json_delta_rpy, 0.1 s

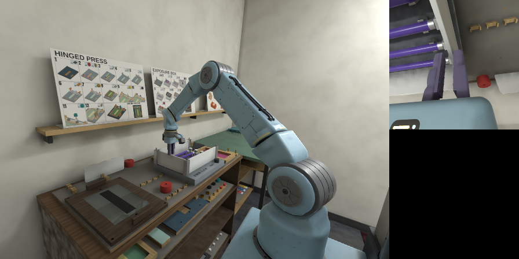R 629 -182 940, 0 0 -100, 0 100 0, 13. Base. Camera 61 453 1254, 54 -81 -21, -82 -57 6

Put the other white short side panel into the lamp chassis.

{"arm": {"position": {"x": 0.0, "y": 0.2, "z": 7.7}}}
